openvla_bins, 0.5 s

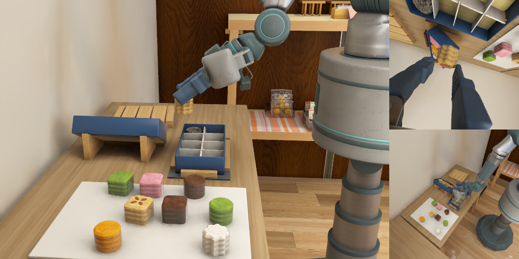R -30 -74 921, -79 57 23, -3 35 -94, 42. Base. Camera 416, 0 -94 -35

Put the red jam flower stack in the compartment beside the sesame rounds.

141 157 163 129 134 130 119 128 128 128
